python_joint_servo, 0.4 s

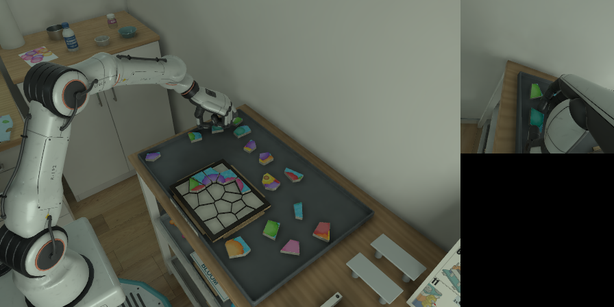R joints -28 30 87 -57 55 66, 714 237 16, 0 0 -100, 89 -46 0, 22, tips 24 36 155, 24 97 157, 9 61 105, -14 57 94, -30 56 85. Torso joints 357. Base. Camera 194 -623 807, 41 61 -68, 82 -58 -3
arm.servo_j([-0.488, 0.528, 1.524, -0.990, 0.968, 1.143])
arm.gripper.move(0.022)
arm.move_thumb(0.024, 0.036, 0.155)
arm.move_index(0.024, 0.097, 0.157)
arm.move_middle(0.009, 0.061, 0.105)
arm.move_ring(-0.014, 0.057, 0.094)
arm.move_little(-0.030, 0.056, 0.085)
torso.move(0.357)
base.move(0.000, 0.000, 0.000)

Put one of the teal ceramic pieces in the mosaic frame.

arm.servo_j([-0.487, 0.533, 1.527, -0.994, 0.961, 1.154])
arm.gripper.move(0.016)
arm.move_thumb(0.024, 0.040, 0.155)
arm.move_index(0.024, 0.092, 0.157)
arm.move_ring(-0.015, 0.056, 0.093)
arm.move_little(-0.030, 0.056, 0.084)
